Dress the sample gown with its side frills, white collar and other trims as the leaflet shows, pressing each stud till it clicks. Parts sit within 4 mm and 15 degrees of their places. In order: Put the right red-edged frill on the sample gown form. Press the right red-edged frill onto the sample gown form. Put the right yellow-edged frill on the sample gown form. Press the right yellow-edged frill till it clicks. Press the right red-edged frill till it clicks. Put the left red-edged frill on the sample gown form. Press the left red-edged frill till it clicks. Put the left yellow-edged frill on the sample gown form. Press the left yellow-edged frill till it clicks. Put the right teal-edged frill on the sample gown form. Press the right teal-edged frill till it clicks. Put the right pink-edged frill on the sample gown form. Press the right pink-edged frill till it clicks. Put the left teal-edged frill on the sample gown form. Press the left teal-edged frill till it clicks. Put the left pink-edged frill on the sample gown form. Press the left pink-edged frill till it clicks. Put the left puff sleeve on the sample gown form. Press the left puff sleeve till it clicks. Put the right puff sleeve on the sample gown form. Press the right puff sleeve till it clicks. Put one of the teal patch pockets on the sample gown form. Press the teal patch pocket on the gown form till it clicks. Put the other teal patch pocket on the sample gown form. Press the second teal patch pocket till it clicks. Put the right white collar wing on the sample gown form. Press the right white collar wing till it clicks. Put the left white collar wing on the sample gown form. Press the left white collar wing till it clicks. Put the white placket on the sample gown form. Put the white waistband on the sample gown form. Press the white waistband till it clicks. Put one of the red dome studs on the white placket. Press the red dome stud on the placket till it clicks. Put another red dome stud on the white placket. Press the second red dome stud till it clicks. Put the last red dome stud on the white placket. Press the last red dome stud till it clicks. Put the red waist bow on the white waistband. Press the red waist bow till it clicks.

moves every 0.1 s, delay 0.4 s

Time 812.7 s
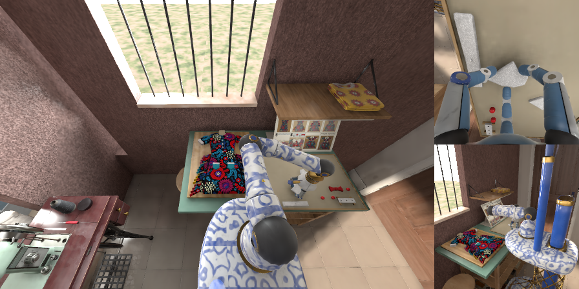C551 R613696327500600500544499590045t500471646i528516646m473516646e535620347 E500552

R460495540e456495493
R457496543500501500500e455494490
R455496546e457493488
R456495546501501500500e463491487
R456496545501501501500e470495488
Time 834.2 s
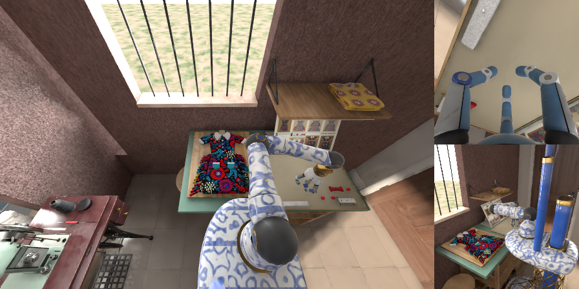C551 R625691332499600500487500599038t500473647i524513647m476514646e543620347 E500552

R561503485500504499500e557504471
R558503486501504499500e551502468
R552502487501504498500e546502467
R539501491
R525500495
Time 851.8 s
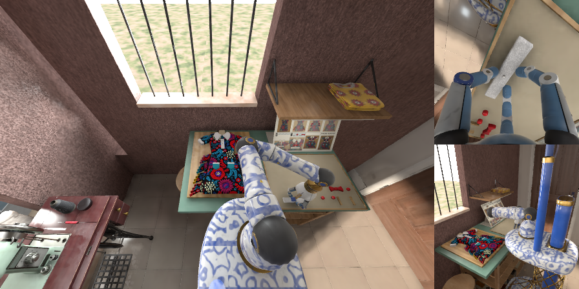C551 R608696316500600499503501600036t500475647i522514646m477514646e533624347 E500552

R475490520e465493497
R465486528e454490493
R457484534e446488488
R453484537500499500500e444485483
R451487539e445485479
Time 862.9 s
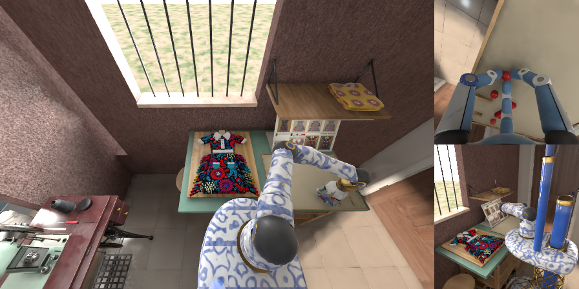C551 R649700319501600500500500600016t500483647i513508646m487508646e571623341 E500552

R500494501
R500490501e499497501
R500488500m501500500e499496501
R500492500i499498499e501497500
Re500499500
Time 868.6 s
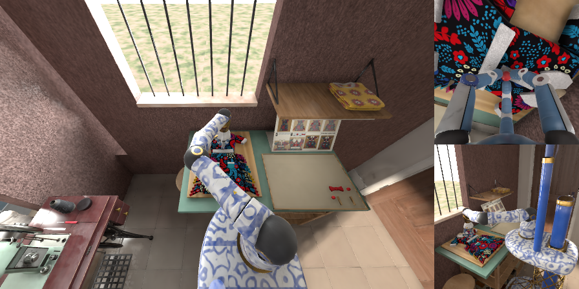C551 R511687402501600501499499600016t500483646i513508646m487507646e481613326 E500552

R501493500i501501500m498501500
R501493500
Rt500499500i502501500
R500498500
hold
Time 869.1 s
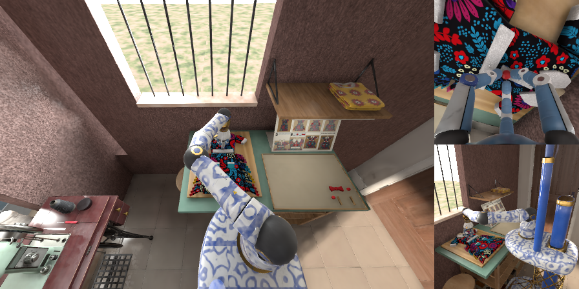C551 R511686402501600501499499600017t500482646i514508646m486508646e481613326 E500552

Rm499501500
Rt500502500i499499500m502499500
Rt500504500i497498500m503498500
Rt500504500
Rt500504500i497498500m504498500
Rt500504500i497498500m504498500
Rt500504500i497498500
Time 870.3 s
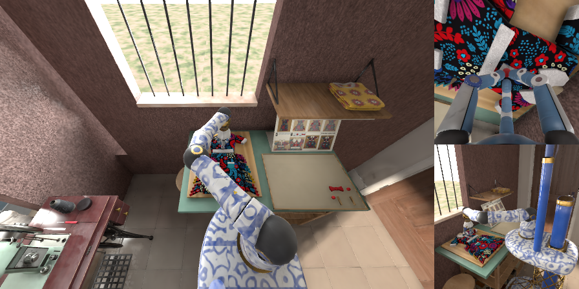C551 R511684402501600501499499600008t500488646i511506646m490506646e481612326 E500552

R500503500i496498500e500505501
R500507500t500503498i497498498m504497497e501506502
R500510500t500506497i494497497m507496496
R500512500t500508496i491495495m510494494
R500512500
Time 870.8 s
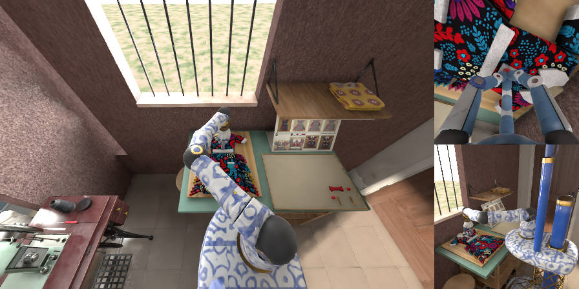C551 R511684402501600501499499600000t500493647i508505647m493504648e481612326 E500552

hold
hold
R500504500t500506497i493496496m508495496
R500498500500500500500t500498499i500500498m500500498
R501494499t500489499i507505499m492505499e498500499
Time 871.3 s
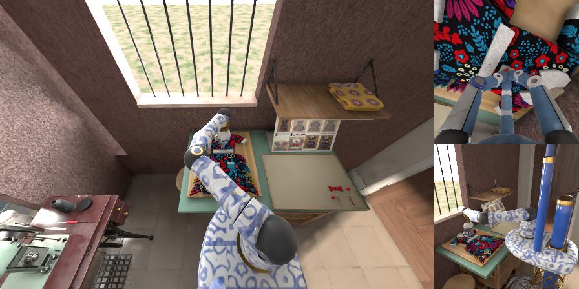C551 R511686403501600501499499600000t500493647i508504647m493504647e481613327 E500552

R504492497t500487499i511507500m488507499
R513492491t500490500
R523494484
R535496474499499500500m498501501e496495496
R544497468e498497498
R550498464e500497500
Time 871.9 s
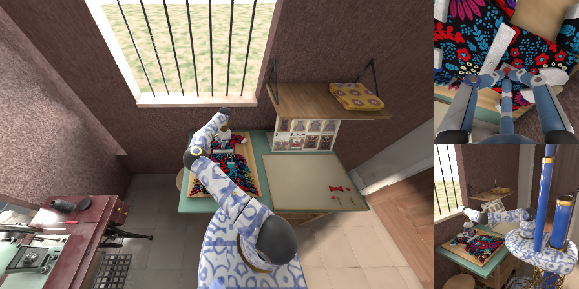C551 R511684402501600502499498600013t500484646i512507646m488507646e481613326 E500552

R552498463499499499500e502497502
R552499463e507496506
R552499463500499499500e510499509
R554500464499499499500e515499513
R555499467499499499500e520498517
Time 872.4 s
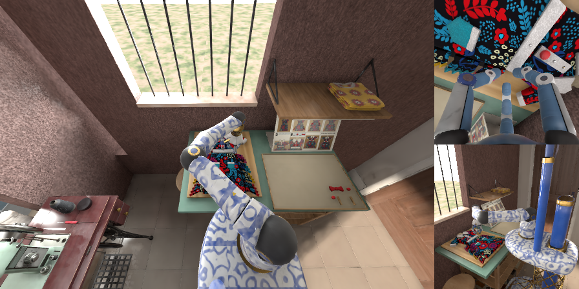C551 R527682390500600501498499600025t500480646i518511646m482510647e479610324 E500552

R556501470499499499500e527501521
R556500472e531502522
R557501472499499499500e536505523
R557502473500499499500e539505522
R554501475500499499500e542502520
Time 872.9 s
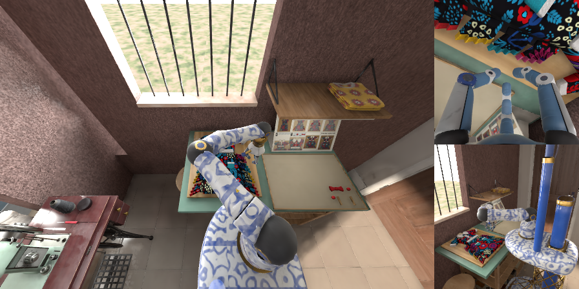C551 R555682371501600502496498600025t500480646i518511646m482510647e486608330 E500552

R548501477500499499500e539501516
R536500483e529503511
R523500489
R510500495
hold
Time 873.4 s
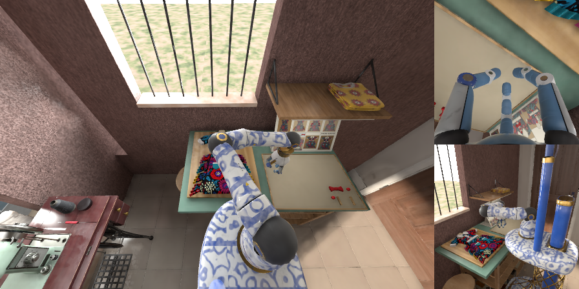C551 R586683355502600502494498600025t500480646i518511646m482510647e505609341 E500552

R500500500
hold
hold
B501492500
B502478501
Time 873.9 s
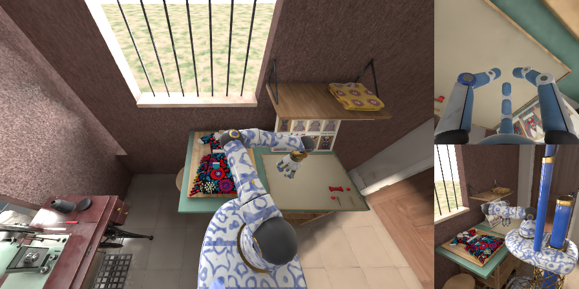C551 R597683350502600502494499600025t500480646i518511646m482510647e515610345 E500552

B503468502
B504468502
B503477501
hold
hold
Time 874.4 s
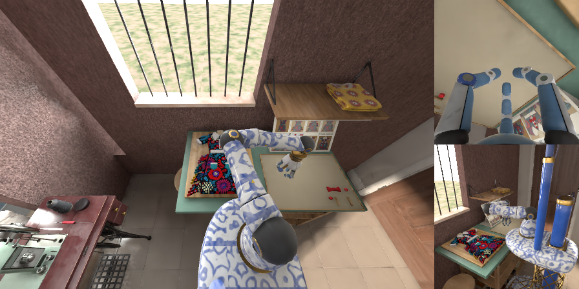C551 R597683350503600502494499600025t500480646i518511646m482510647e513610344 E500552

hold
hold
hold
hold
R507500498
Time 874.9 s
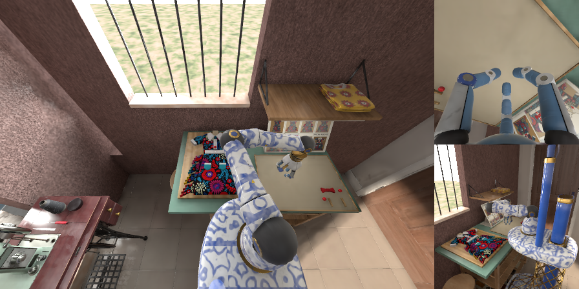C551 R597683350503600502494499600025t500480646i518511646m482510647e515610345 E500552

R517500496
R533501492e532501507
R546501489500499501500e547503508
R557502486e558507507
R562503485e562507503
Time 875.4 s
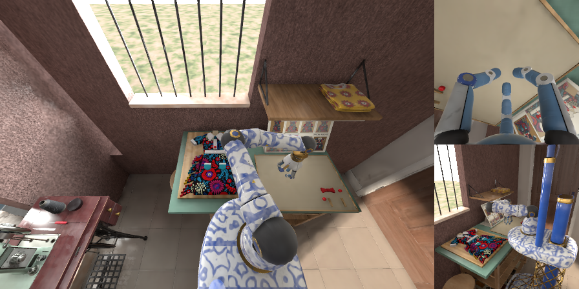C551 R599683349503600501494499600025t500480646i518511646m482510647e516610345 E500552

R562506484500499500500e563507498
R563508484e564507492
R563508485
R563509485501499500500
R562511485e563512475
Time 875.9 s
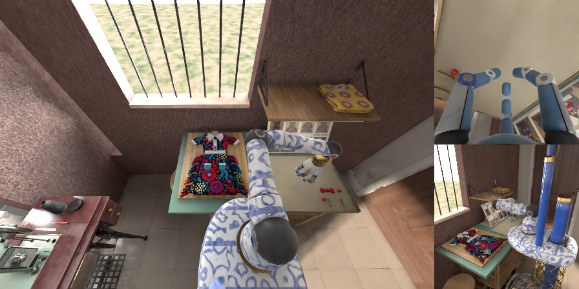C551 R626685343501600501493499600025t500480646i518511646m482510647e541613348 E500552

R562513485e561516469
R558514486e557513465
R552513488501500499500e552510462
R539509491
R524505495
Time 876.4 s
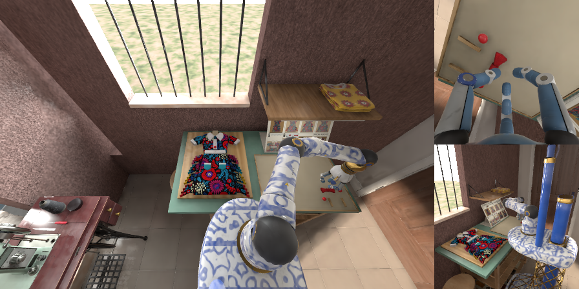C551 R658689334499600500491500600025t500480646i518511646m482510647e575616339 E500552

R511502498
hold
hold
R500500501
hold
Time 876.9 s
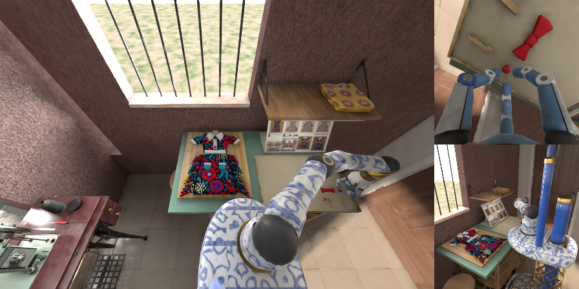C551 R678694329499600500491500600025t500480646i518511646m482510647e598621322 E500552

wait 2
R498505500500499501500
R496510500499499501500
R497512500
R498510501
R500509500
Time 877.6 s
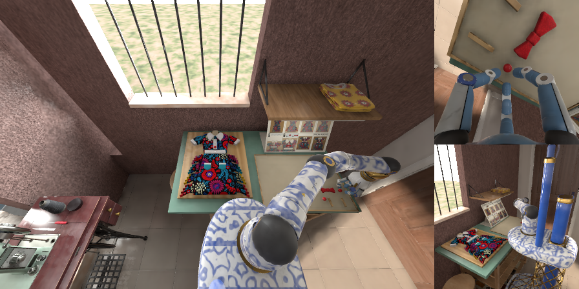C551 R679694329500600500491500600025t500480646i518511646m482510647e599621321 E500552

R500508500
hold
hold
Rt500504500i496498500m503498500
hold
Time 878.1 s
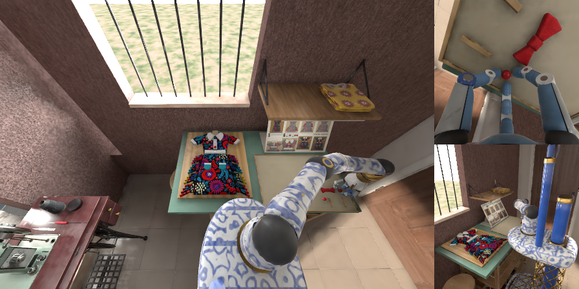C551 R678699329499600499490500599025t500480646i518511646m483510646e599623321 E500552

Rt500504500
Rt500504500i496498500m503498500
Rt500504500i496497500
Rt500499500i501500500m503498500
Rt500501499i498498498m501499499
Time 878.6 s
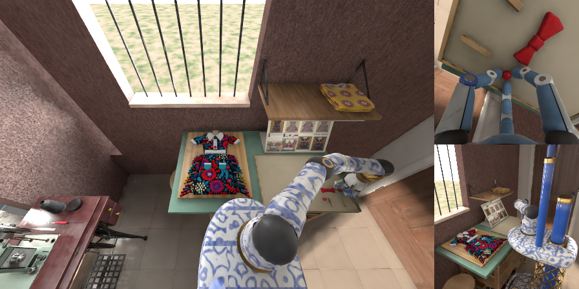C551 R679699329500600499490500599019t500483646i516509646m485509646e599623321 E500552

R500505500t500502499i497497498m501499499
R500502500
R500497500
R500492501
R500488500
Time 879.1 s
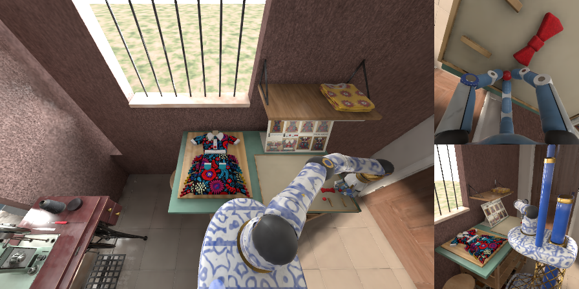C551 R678699329499600499490501599015t500484646i514509646m488507645e599623321 E500552

R500489500
hold
hold
hold
R492499501e493502508
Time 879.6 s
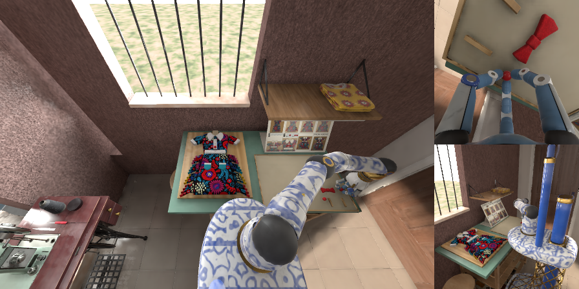C551 R678696329499600500490500599015t500484646i514509646m488507645e599622321 E500552

R483498503e480501518
R468497507e467499529
R455496509500501500500
R444494512500502500500
R438494512e440493533
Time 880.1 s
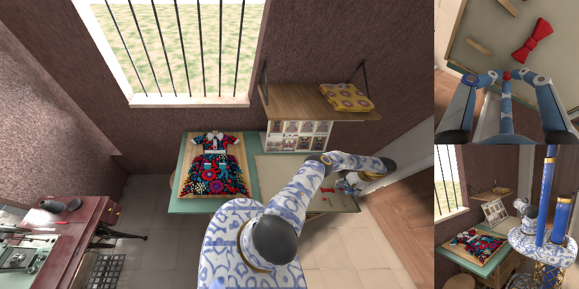C551 R676696329499600500490500599015t500484646i514509646m488507645e597622323 E500552

R437494512499501500500e436494528
R437494513499501500500e436493522
R436495515499502500500e438494516
R437496517t500503499i499497499e439496510
R438498518500501500500e439496505
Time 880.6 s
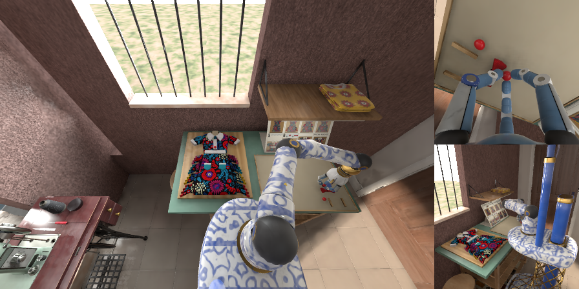C551 R650693335501600501492499600015t500484646i514509646m488507645e573619340 E500552

R439499519500502500500e439494501
R439499520e440493496
R438499521500501501500e440494492
R439498523500501500500e442495487
R440498525e446494483
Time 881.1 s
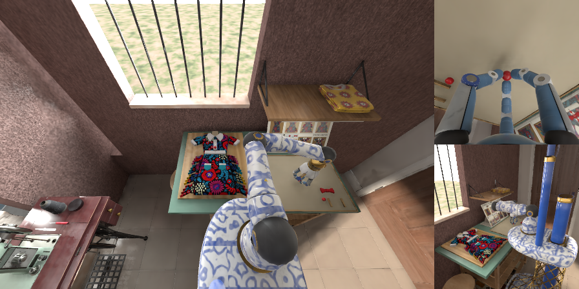C551 R621692342502600501494499600015t500484646i514509646m488507645e539617348 E500552

R442497527499501501500e451495481
R443497529e457495480
R444496530500501501500e461495479
R444496531e464494478
R444496531e469497479
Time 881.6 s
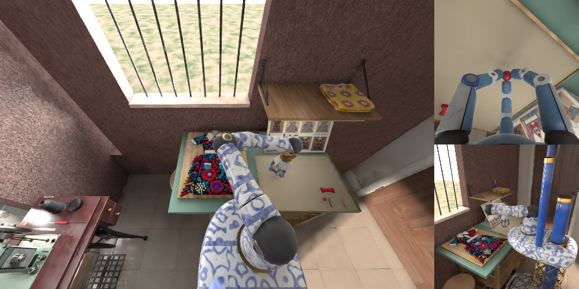C551 R590691354504600502497498600015t500484646i515509646m488507645e508613342 E500552

R444496530500500501500e475496481
R445496530500501501500e478496482
R444496531e482498484
R444496531i498498500e486498487
R444496531500500501500e489499489
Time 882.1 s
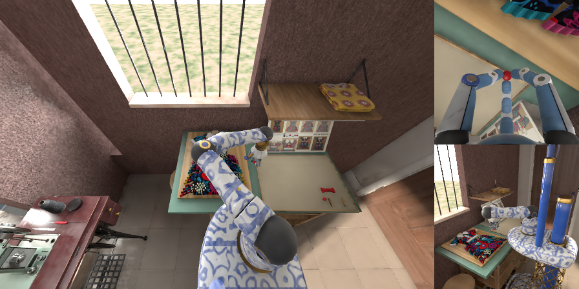C551 R560688370503600501498499600015t500484646i515509646m488507645e488610331 E500552

R445496532e493501493
R447496533i497498498e499503500
R451496537e506502506
R455497541500500502500e515506514
R461497544
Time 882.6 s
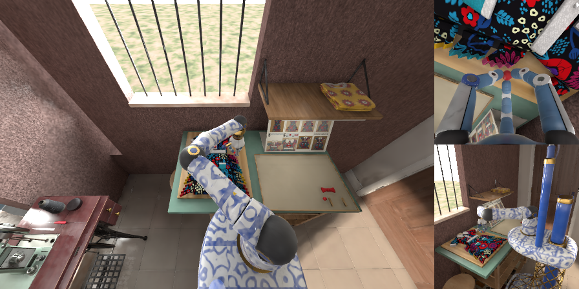C551 R527685388503600500499500600015t500485646i515509647m488507645e479609323 E500552

R467497542
R477498531501500502500
R486499520
R494499510
hold
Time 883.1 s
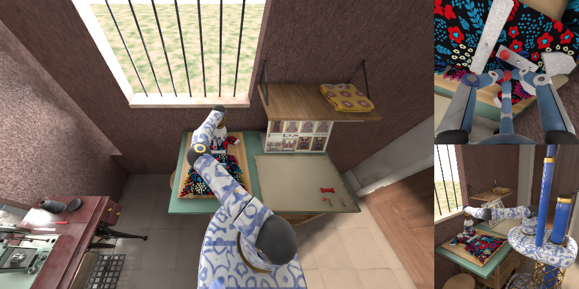C551 R503685408502600499500501600015t500485646i514509646m488507645e484613328 E500552

hold
hold
hold
hold
hold
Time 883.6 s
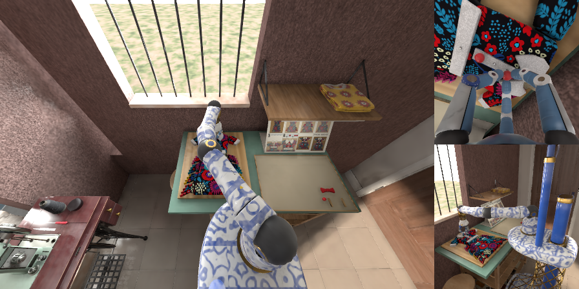C551 R498684415501600500500500600015t500485646i514509646m488507645e493614335 E500552

R501500501
hold
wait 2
R501504500i497498499m502500500
R501508500
R501508500
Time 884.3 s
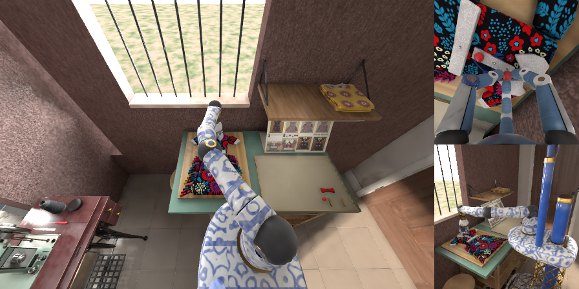C551 R498684416501600500500500600015t500485646i514509646m488507645e493614335 E500552

R501506500
hold
hold
hold
hold
